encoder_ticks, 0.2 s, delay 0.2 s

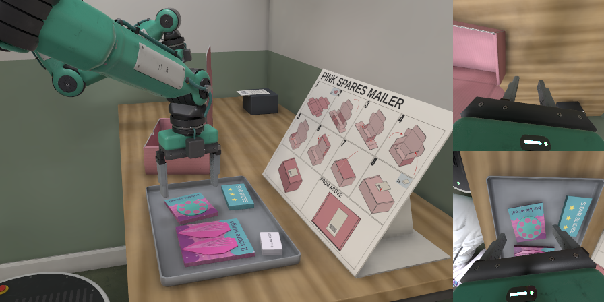R joints 61 58 -94 101 68 -65 126, 508 -347 63, -1 0 -100, 98 20 -1, 101. L joints 21 6 -13 103 12 -111 1, 585 191 156, 17 -4 -98, 26 96 0, 41. Torso joints 787. Base. Camera 387 -1108 436, 24 90 -36, 97 -25 0
2741,2711,978,3192,2825,1304,3483,101,2290,2121,1900,3218,2183,781,2060,41,787,0,0,2048

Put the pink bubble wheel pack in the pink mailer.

2723,2693,968,3164,2813,1329,3483,101,2290,2121,1900,3217,2183,782,2060,41,787,0,0,2048
